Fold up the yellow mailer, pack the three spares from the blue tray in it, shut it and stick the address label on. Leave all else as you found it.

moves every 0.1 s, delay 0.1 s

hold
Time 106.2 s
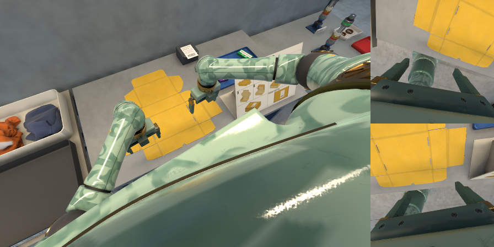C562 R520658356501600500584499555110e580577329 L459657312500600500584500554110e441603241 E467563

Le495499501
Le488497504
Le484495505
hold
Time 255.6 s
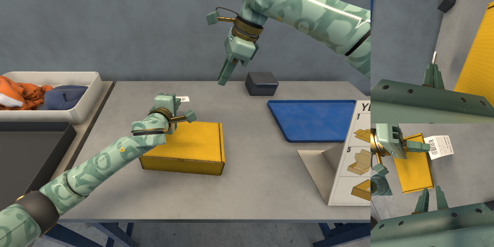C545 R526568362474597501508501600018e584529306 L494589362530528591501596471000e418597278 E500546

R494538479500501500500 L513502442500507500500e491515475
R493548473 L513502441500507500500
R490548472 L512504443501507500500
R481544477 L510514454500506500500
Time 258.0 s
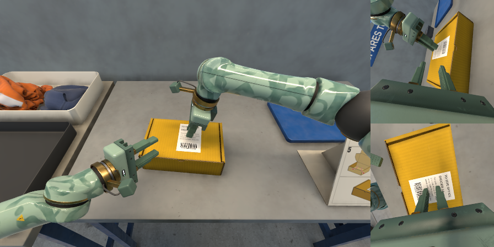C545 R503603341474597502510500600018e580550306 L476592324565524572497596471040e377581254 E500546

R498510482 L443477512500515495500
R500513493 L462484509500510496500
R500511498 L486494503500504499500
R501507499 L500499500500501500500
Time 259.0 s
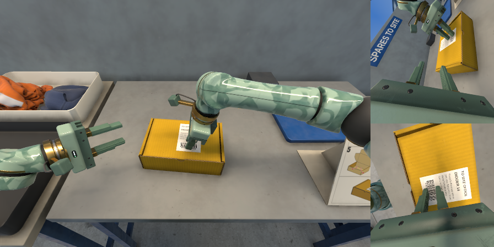C545 R502607334474597503510500600018e583552305 L457585328577521560497596471041e363555246 E500546

L501500500
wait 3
R505481499500500500503
R512459499500500500511
R526451499
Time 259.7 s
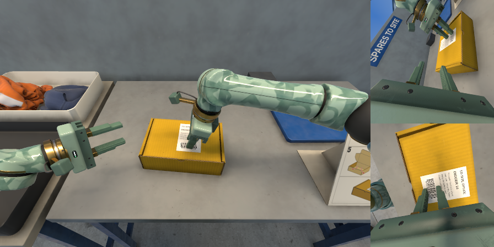C545 R504600334474597503510499599029e585547305 L457585328577521560497596471041e363555246 E500546

R540461498499500500510
R550470498
R554475498499499499511
R556476498500499499500
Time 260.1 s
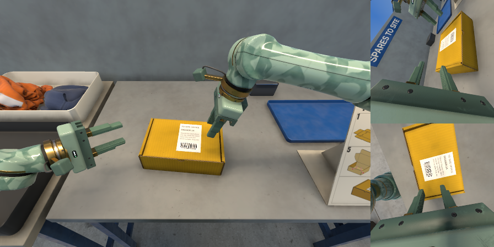C545 R520587334474596503510500599050e596540301 L457585328577521560497596471041e363555246 E500546

R552476498
R533485498
hold
hold
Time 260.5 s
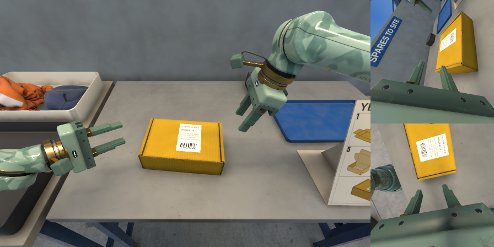C545 R537580333474597503509500600050e610536291 L457585328577521560497596471041e363555246 E500546

R500499500
hold
L501499499
R500500500
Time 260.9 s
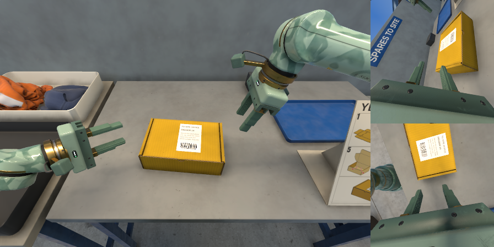C545 R537580333474597503509500600050e610536291 L457585328577521560497596471041e363555246 E500546

hold
hold
hold
hold
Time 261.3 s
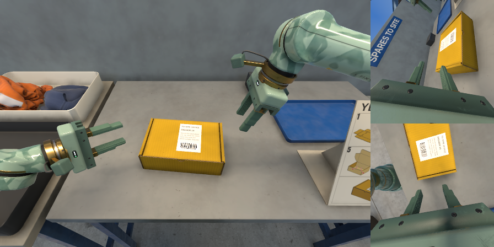C545 R537580333474597502509500600050e610536291 L457585328577521560497596471041e363555246 E500546

hold
hold
hold
hold
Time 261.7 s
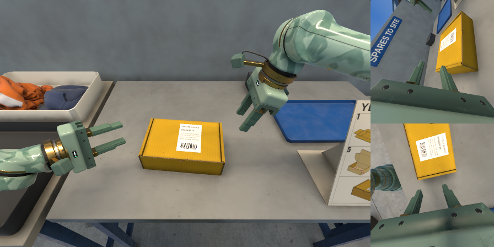C545 R537580333474597502509500600050e610536291 L457585328577521560497596471041e363555246 E500546

done
